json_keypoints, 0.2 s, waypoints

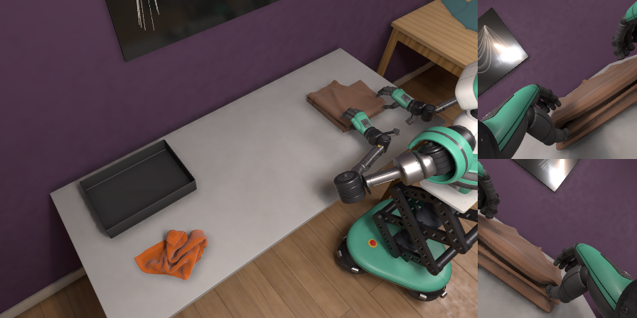R 481 -117 62, 72 10 -69, 69 8 72, 43, tips 16 16 125, 21 73 125, 4 73 125, -13 73 122, -28 76 109. L 480 93 62, 70 -12 -70, -69 12 -71, 47, tips 14 -12 124, 21 -73 125, 4 -74 125, -12 -74 121, -28 -76 109. Base. Camera -132 1180 1279, 48 -35 -80, -59 -81 0
{"right": {"points": [395.0, -129.7, 144.9, 459.3, -120.1, 39.3, 502.4, -114.9, 84.6], "thumb": [15.5, 15.6, 124.7], "index": [20.9, 73.3, 125.4], "middle": [4.1, 73.3, 125.3], "ring": [-13.0, 73.5, 121.8], "little": [-27.8, 75.8, 109.1]}, "left": {"points": [395.5, 107.4, 146.0, 456.8, 96.7, 38.2, 502.8, 88.7, 85.6], "thumb": [13.9, -12.0, 124.5], "index": [21.0, -73.4, 125.3], "middle": [4.1, -73.7, 124.9], "ring": [-12.5, -74.1, 121.4], "little": [-27.7, -75.5, 109.0]}, "base": [0.0, 0.0, 0.000]}

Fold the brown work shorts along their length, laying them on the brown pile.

{"right": {"points": [396.3, -129.9, 144.1, 459.8, -120.5, 37.6, 504.4, -115.1, 84.5], "thumb": [13.6, 13.7, 124.7], "index": [20.9, 73.1, 125.4], "middle": [4.1, 73.7, 125.3], "ring": [-13.3, 73.6, 122.3], "little": [-27.1, 76.6, 109.4]}, "left": {"points": [398.3, 108.2, 145.6, 461.9, 97.2, 39.9, 504.0, 89.8, 83.8], "thumb": [15.0, -17.7, 125.0], "index": [20.9, -74.3, 125.2], "middle": [4.2, -73.9, 125.0], "ring": [-12.4, -74.2, 121.3], "little": [-27.6, -75.6, 109.0]}}
